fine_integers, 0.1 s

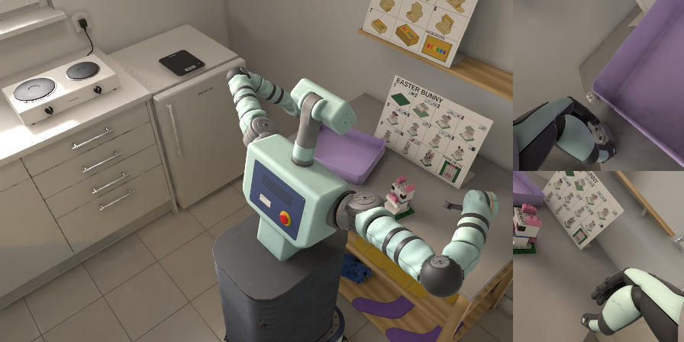R 385 -415 212, -2 -1 -100, 98 18 -2, 24, tips 13 21 104, 18 57 105, 4 58 106. L 520 421 15, 0 0 -100, -99 -14 0, 16, tips 13 -20 104, 13 -59 105, 5 -36 60. Base. Camera -619 -704 1298, 42 58 -70, 78 -63 -5
38463,-41458,21218,-20056,-24082,227,2396,1321,2108,10433,1762,5743,10529,396,5785,10552,51965,42098,1530,-23663,20607,25,1551,1316,-1951,10413,1287,-5891,10491,521,-3634,5965,0,0,0

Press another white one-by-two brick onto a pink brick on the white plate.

38463,-41460,21217,-20056,-24081,226,2404,1312,2120,10433,1760,5744,10531,483,5723,10553,51860,42107,2574,-23848,20405,38,52,1389,-2925,10180,1389,-4876,10243,521,-3634,5665,0,-7,0
